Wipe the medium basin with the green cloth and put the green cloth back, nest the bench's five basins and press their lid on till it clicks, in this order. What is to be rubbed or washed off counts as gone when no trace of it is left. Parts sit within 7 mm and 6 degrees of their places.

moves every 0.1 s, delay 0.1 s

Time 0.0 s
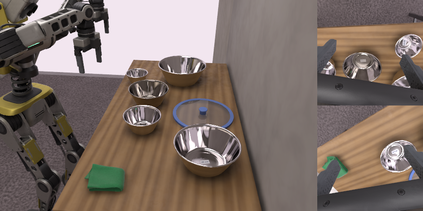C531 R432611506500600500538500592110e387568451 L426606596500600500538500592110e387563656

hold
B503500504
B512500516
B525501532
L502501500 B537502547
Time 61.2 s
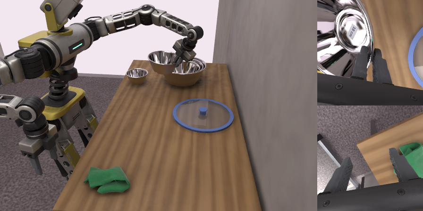C531 R410657413500600500533500594064e339597420 L525639584465586537559551437010e486580605

L517500546501519500500e494498519
L518500546500519500500
L518500546500519500500
L518501546501519500500
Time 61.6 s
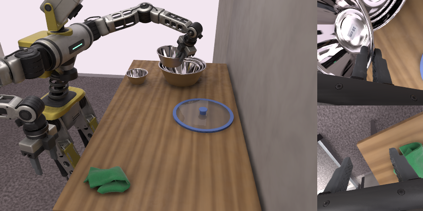C531 R410657413500600500533500594064e339597420 L532639604477586545539551423010e483580614

L518500544501519500500
L517499541500518500500
L515500536500516500500
L511500527501511500500
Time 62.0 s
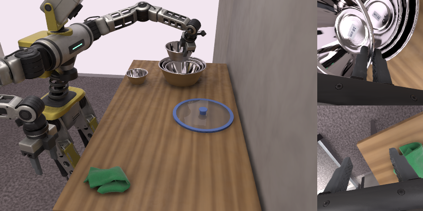C531 R410657413500600500533500594064e339597420 L538640620488586550520551416010e480580620

L507500517501507500500
L503499507
hold
hold
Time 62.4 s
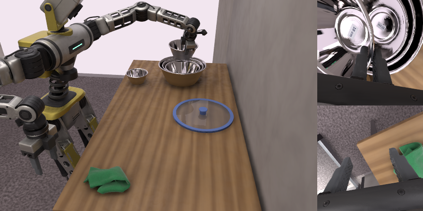C531 R410657413500600500533500594064e339597420 L541640626493586551512551415010e478581624

hold
L500515500498500500500
L500531500495500499500
L499543501492500498500
L499544500492501498500
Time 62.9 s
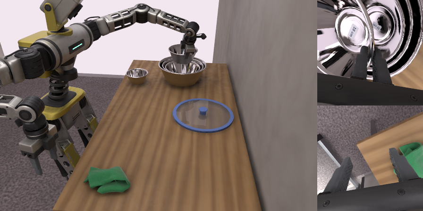C531 R410657413500600500533500594064e339597420 L541651626494589545512545412010e478585626

L499539500493501498500
L499531499495500499500
L499525499496500499500
L500523499497500499500
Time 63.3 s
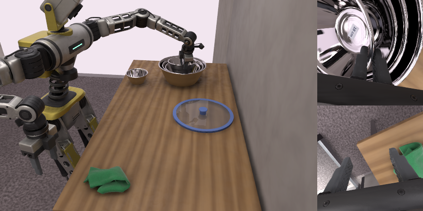C531 R410657413500600500533500594064e339597420 L541664626496593537513538408010e478590627

L500522499497500500500
L501520499498500500500
L500512499
L500504499499500499510
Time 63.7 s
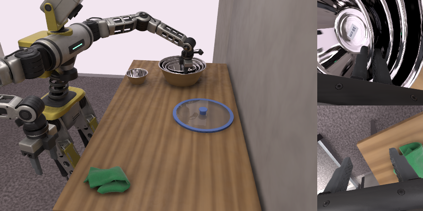C531 R410657413500600500533500594064e339597420 L541673626497594534513534407010e478595627

L500501500499500500504
L500499499
L500490496
L500479493
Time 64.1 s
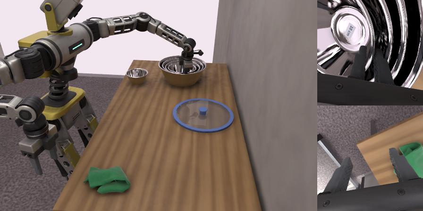C531 R410658413500600500533500594064e339597420 L541673625497594533513533407014e478595627

L500471491
L497469492498500500521
L482474502494502500500
L466483513490504500500
